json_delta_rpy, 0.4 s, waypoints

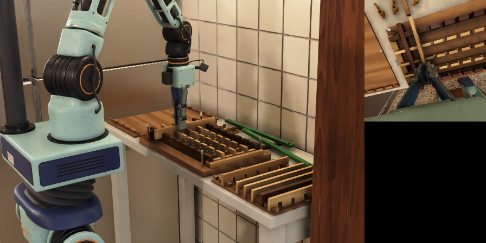R 425 166 65, 1 1 -100, 0 -100 -1, 7. Base. Camera -465 -1295 590, 50 81 -29, 85 -53 -3

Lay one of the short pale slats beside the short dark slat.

{"arm": {"position": {"x": 0.1, "y": 0.2, "z": -15.9}, "rotation": {"roll": 0.0, "pitch": -0.1, "yaw": 0.0}, "grip": 0.00}}
